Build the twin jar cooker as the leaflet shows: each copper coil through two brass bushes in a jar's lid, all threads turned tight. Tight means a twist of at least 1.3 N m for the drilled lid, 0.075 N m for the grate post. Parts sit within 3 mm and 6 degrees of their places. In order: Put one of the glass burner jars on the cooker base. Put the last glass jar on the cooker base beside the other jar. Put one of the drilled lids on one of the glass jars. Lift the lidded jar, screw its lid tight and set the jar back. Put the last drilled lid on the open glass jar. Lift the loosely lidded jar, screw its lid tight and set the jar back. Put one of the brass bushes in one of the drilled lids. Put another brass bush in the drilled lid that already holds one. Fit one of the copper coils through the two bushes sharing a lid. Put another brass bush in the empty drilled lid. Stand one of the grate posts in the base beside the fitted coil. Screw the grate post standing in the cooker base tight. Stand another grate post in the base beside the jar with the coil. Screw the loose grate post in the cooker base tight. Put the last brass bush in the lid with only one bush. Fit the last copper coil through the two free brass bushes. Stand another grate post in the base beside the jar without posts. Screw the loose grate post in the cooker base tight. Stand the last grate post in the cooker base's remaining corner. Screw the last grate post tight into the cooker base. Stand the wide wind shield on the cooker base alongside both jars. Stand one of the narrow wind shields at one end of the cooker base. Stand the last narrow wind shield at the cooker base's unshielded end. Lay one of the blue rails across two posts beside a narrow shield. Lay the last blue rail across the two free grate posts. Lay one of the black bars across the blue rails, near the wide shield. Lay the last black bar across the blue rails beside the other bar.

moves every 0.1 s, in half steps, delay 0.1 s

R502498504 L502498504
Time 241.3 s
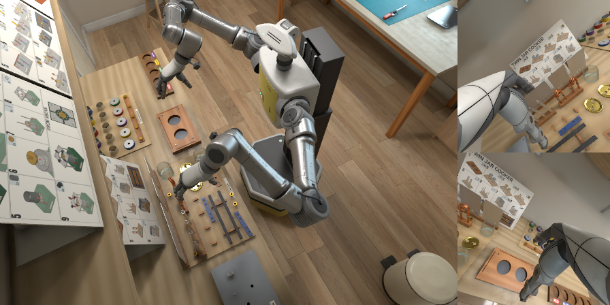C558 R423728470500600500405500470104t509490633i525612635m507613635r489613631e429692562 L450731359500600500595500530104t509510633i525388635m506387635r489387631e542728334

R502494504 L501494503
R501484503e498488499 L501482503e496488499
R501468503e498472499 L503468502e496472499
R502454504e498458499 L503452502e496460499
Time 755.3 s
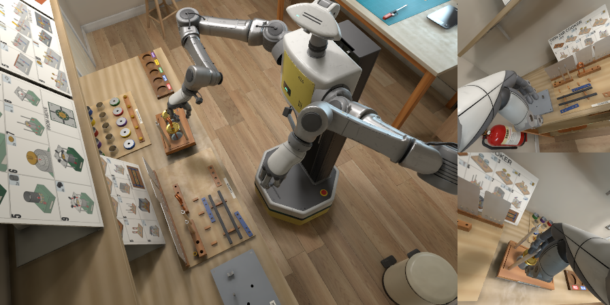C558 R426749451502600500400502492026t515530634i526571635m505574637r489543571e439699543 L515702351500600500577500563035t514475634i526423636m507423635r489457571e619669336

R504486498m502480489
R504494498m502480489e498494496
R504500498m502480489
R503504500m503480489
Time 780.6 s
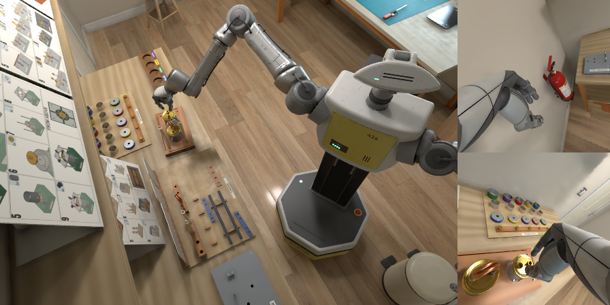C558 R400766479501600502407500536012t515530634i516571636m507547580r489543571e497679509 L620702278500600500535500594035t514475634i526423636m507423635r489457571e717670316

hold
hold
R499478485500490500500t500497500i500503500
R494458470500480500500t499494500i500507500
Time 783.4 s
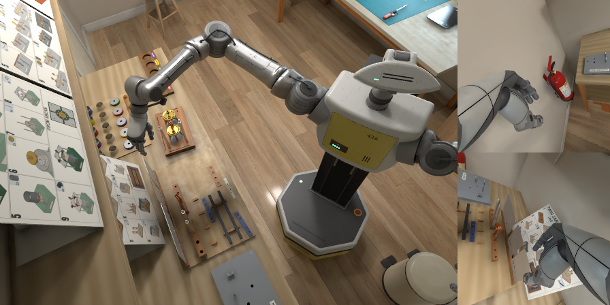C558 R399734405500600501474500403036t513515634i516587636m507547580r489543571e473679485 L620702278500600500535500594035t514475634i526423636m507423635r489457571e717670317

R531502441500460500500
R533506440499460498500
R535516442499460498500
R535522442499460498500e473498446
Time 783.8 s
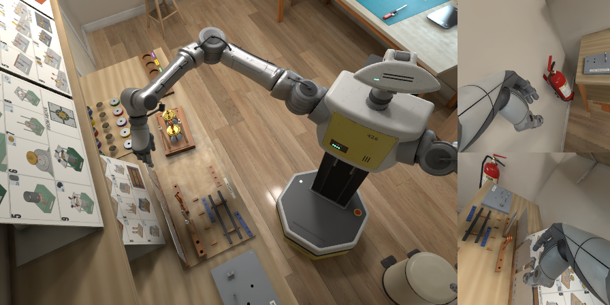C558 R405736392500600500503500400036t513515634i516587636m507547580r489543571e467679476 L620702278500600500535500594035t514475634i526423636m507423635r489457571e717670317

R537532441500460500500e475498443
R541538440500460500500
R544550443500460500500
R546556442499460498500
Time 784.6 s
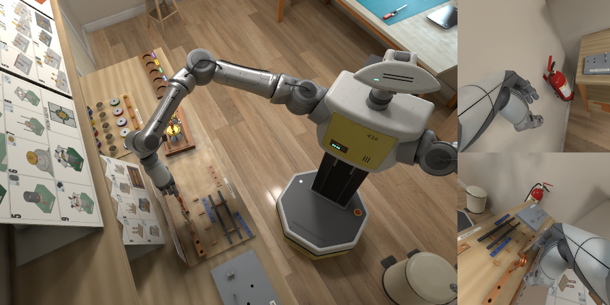C558 R422757367500600500558500418036t513515634i516587636m507547580r489543571e457684452 L620702278500600500535500594035t514475634i526423636m507423635r489457571e717669317

R516516486
R507504496500496500500
hold
hold
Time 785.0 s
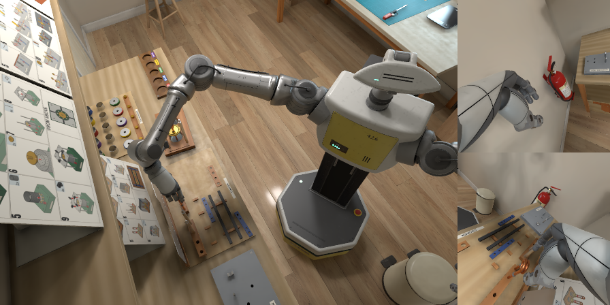C558 R424759366500600501562500421036t513515634i516587636m507547580r489543571e456685449 L620702278500600500535500594035t514475634i526423636m507423635r489457571e717669317

R499512498498500501500
R500526494e494510483
R501536496e494512481
R502536499e495510485
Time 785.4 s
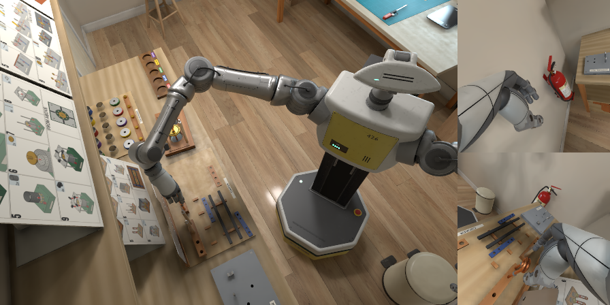C558 R424763365500600500562500422036t513515634i516587636m507547580r489543571e456686448 L620702278500600500535500594035t514475634i526423636m507423635r489457571e717670317

R503534501
R503530503
R501518504
R501506502
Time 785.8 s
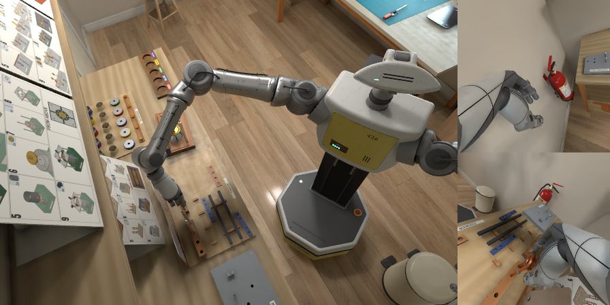C558 R424770365500600500562500421036t513515634i516587636m507547580r489543571e455689446 L620702278500600500535500594035t514475634i526423636m507423635r489457571e717669317

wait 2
Rt501504500i500498500
Rt501507500i500495500
hold
Ri500494500
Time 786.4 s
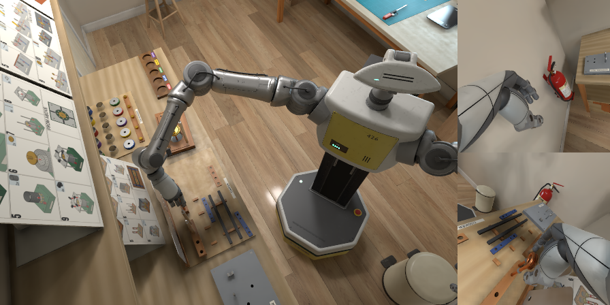C558 R424771365500600500562500421029t514520634i516584636m507547580r489543571e455689446 L620702278500600500535500594035t514475634i526423636m507423635r489457571e717669317

Rt501502500i500494500
Rt501503500i500494500
Rt501503500i500494500
Rt501504500i500494500
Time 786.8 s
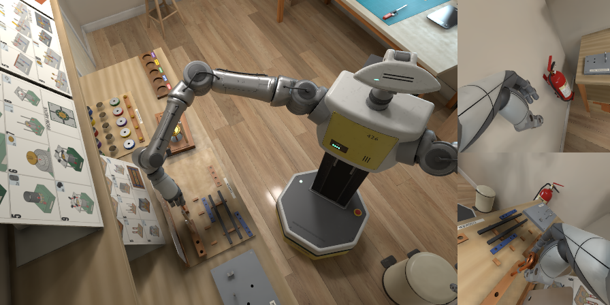C558 R424771365500600500562500421023t514523634i517577636m507547580r489543571e455689446 L620702278500600500535500594035t514475634i526423636m507423635r489457571e717669317

Rt500501500i500497500
Rt500507499i500493498m500500499r500500499
Rt501512497i501488496m500500497r500500497
Rt501515497i502486496m500500496
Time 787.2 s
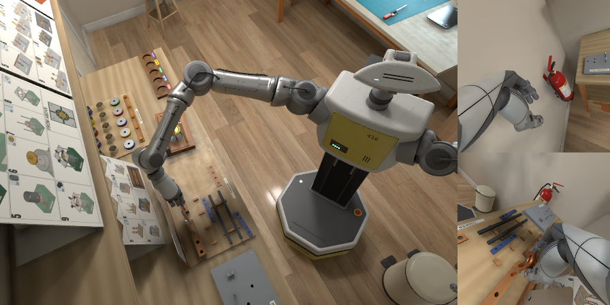C558 R424771365500600500562500421020t514524634i516574635m507547579r489543570e455689446 L620702278500600500535500594035t514475634i526423636m507423635r489457571e717669317

Rt501515497r500500497
Rt501515497i502486497m500500497r500500497
Rt501510498i501490498m500500497r500500497
Rt500506499i500493499m500500497r500501497
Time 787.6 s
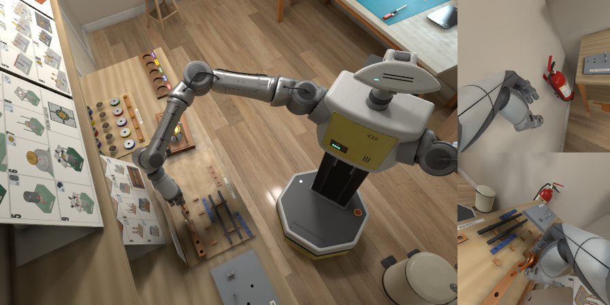C558 R424771365500600500562500422019t514525634i517574635m507547574r489543565e455689446 L620702278500600500535500594035t514475634i526423636m507423635r489457571e717669317

Rt500506499m500500497r500501497
R503496501t500506499m500500497r500501498
R503486501t500507499m500501498r500501499
R503474501
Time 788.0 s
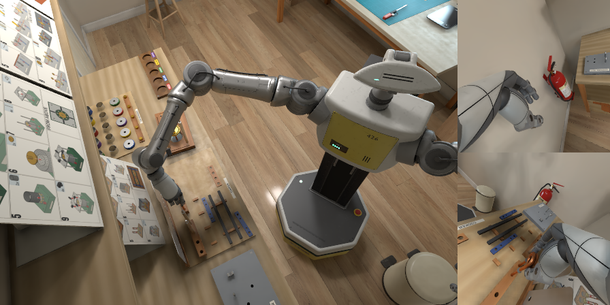C558 R424770365500600500562500422020t514524634i516574636m507547570r489545563e455689446 L620702278500600500535500594035t514475634i526423636m507423635r489457571e717669317

R503466501
R503464501
R503462501t500509498i501492498r500501500
R503462501t500510498i501490498m500500499r500501499
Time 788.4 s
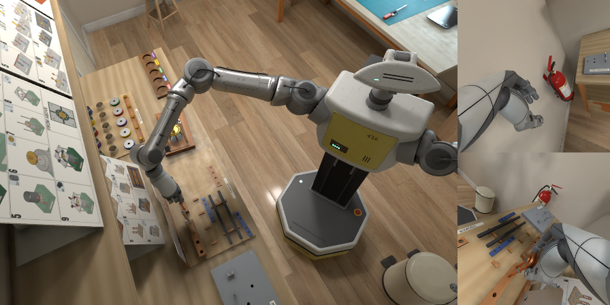C558 R424763365500600500562500422020t514525634i516574636m507548570r489545562e456686448 L620702278500600500535500594035t514475634i526423636m507423635r489457571e717669317

R502462499t500511498i502489498m500501498
R502464499t500509498i502490498r500501498
R501476502t500506499i501494499r500500499
Rt499506499i500494499m500500501
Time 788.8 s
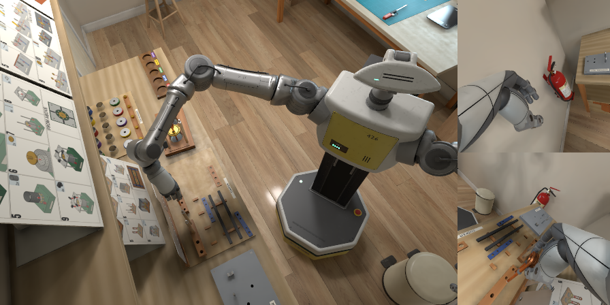C558 R424757365500600500562500421019t514525634i517573636m507549568r489547561e456685449 L620702278500600500535500594035t514475634i526423636m507423635r489457571e717669317

Rt500508499i501492498
Rt500510498i501490497m500499500
R503494501t500512498i501488497m500500499
R503476501t500514497i501488497e502488493
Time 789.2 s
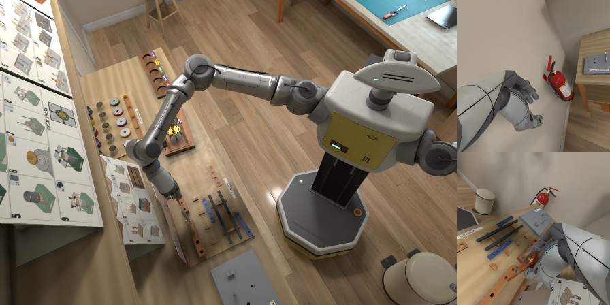C558 R424757365500600500562500421019t514525634i517572635m507548569r489546561e456685449 L620702278500600500535500594035t514475634i526423636m507423635r489457571e717669317

R503452501t500514497i502487497
R503424501t500514497
R503406501t500513497r500501499
R503392501t500513497
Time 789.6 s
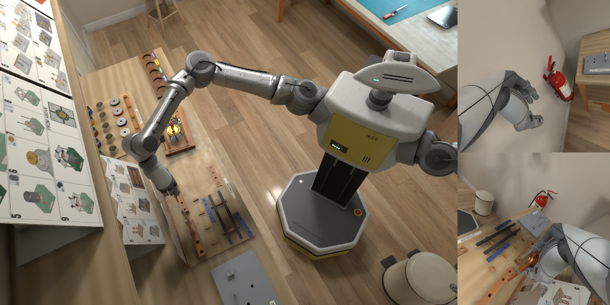C558 R424743365500600500562500421018t515526634i517572635m507549568r489546560e458680450 L620702278500600500535500594035t514475634i526423636m507423635r489457571e717670317

R503390501t500513497e508468491
R503394501t500513497
R502404499t500513497
R502426499t500513497
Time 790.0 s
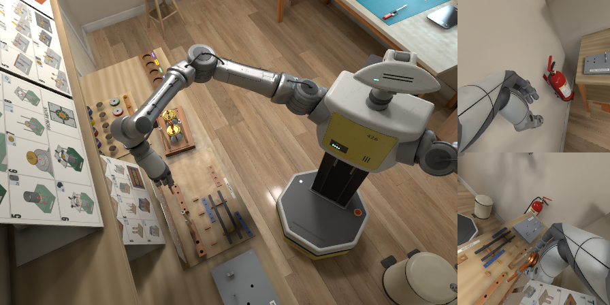C558 R424722365500600499562500421018t515526634i517573635m507549568r489547560e459674450 L620702278500600500535500594035t514475634i526423636m507423635r489457571e717670317

R502448499t500513497
R503474501t500513497
Rt500513497
Rt500513497
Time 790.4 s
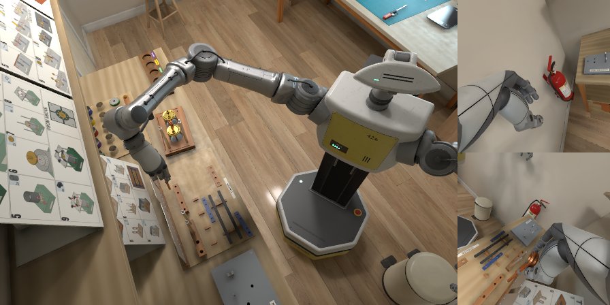C558 R424715365500600500562500421018t515526634i517573635m507549568r489547560e460673449 L620702278500600500535500594035t514475634i526423636m507423635r489457571e717670317

R503498501t500513497
Rt500513497
Rt500513497 B500497493
Rt500513497 B499490480
Rt500513497 B498483464
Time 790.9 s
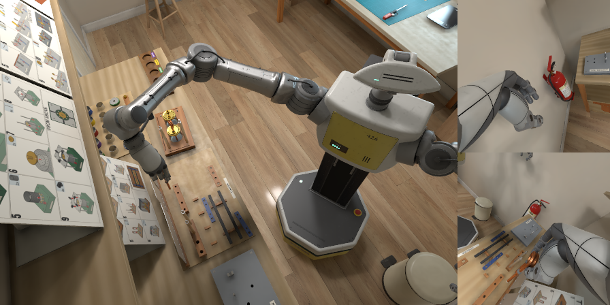C558 R423715365500600500562500421018t515526634i517573635m507549568r489547560e460673450 L619702278499600500535500594035t514475634i526423636m507423635r489457571e716670317

Rt500513497 B497477451
Rt499513497 B496472439
Rt499513497 B495467431
Rt499513497 B494465425
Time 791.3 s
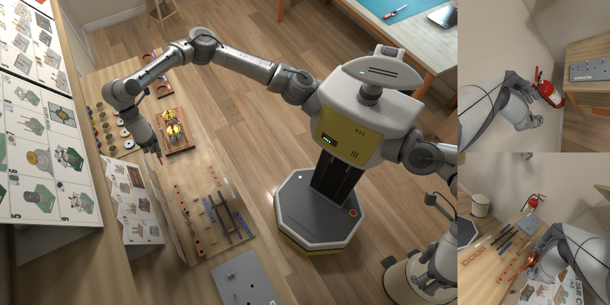C558 R410716402500600500548500413018t515526634i517573635m507549568r489547560e460673485 L590702285500600500549500587035t514475634i526423636m507423635r489457571e688670308

Rt499513497 B494464423
Rt499513497 B494465424
Rt499513497 B495467429
Rt499513497 B496470436
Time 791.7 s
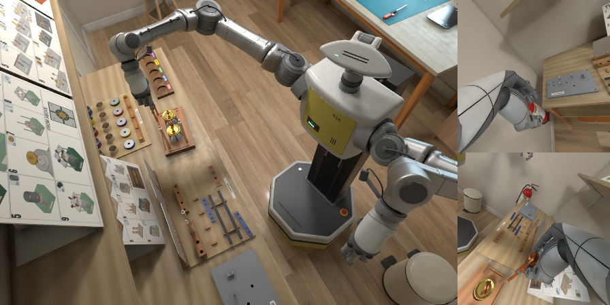C558 R401716457500600500529500404018t515526634i517573635m507549568r489547560e468673526 L552702304500600500567500574035t514475634i526423636m507423635r489457571e653670304

Rt499513497 B497475448
Rt499513497 B498482461
Rt499513497 B498489476
Rt499513497
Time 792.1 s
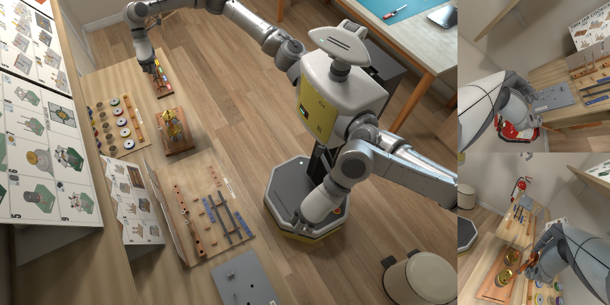C558 R402716492500600499515499401018t515526634i517573635m507549568r489547560e476673547 L530702320500600500576500565035t514475634i526423636m507423635r489457571e633669305

Rt499513497
Rt499513497
Rt499513497
Rt499513497
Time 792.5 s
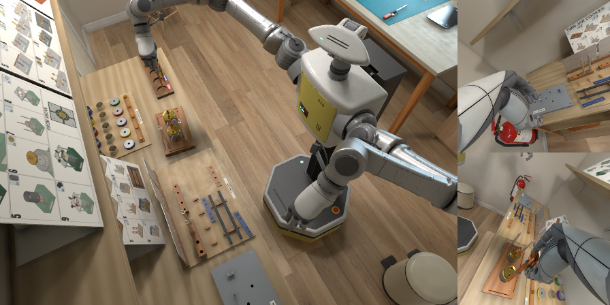C558 R403715493500600500514500401018t515526634i517573635m507549568r489547560e476673548 L530702320500600500577500564035t514475634i526423636m507423635r489457571e633670306

Rt499513497
Rt499513497
Rt499513497
Rt499513497
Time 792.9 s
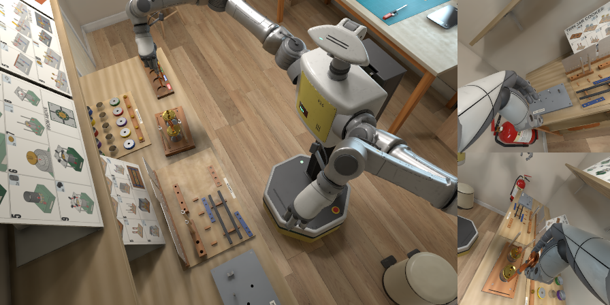C558 R402716493500600500514500401018t515526634i517573635m507549568r489547560e476673548 L529702320500600500577500564035t514475634i526423636m507423635r489457571e633670305

Rt499513497
Rt499513497
R501510496499494499500t499513497
R499528492496486499500t499513497
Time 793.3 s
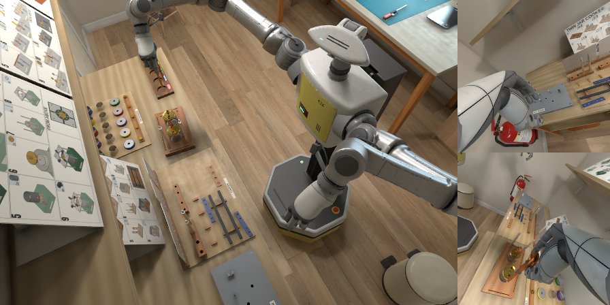C558 R402716493500600500515500401018t515526634i517573635m507549568r489547560e475673547 L529702320500600500577500564035t514475634i526423636m507423635r489457571e633670305

R496548483494478498500t499513497
R493562478494472498500t499513497
R493570475493468496500t499513497
R493572475494466495500t499513497
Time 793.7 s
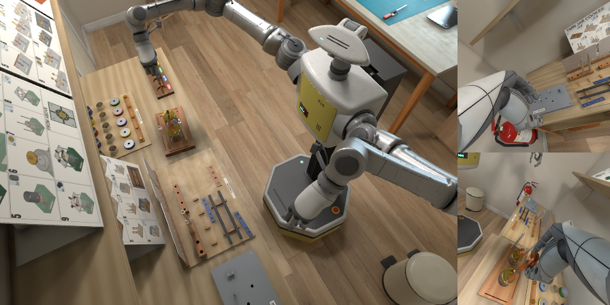C558 R401725490502600497528496404018t515526634i517573635m507549568r489547560e471677544 L530702320500600500577500564035t514475634i526423636m507423635r489457571e633670305

R491572476494468495500t499513497e454538443
R493568475494470495500t499513497e455538439
R496556480496474496500t499513497e464534447
R498542485497480497500t499513497
